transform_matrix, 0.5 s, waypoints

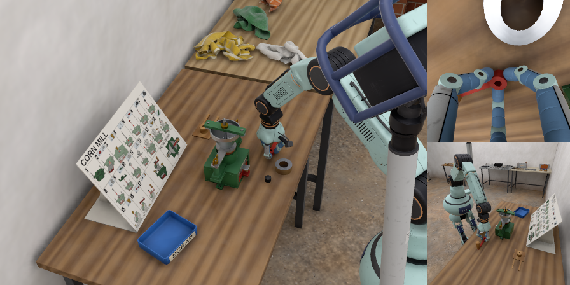R 552 -98 815, 5 -12 -99, 58 81 -7, 18, tips 0 -16 146, 14 8 146, -17 9 146. Base. Camera -318 901 2075, 56 -48 -67, -68 -73 -6
matrix: -0.816 0.576 0.053 0.552 0.568 0.815 -0.118 -0.098 -0.111 -0.066 -0.992 0.815; gripper: 0.018; thumb: 0.000 -0.016 0.146; index: 0.014 0.008 0.146; middle: -0.017 0.009 0.146
base: 0.000 0.000 0.000

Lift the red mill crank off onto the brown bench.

matrix: -0.816 0.576 0.047 0.552 0.569 0.815 -0.106 -0.098 -0.099 -0.059 -0.993 0.819; gripper: 0.029; thumb: 0.000 -0.025 0.146; index: 0.021 0.012 0.146; middle: -0.024 0.013 0.146
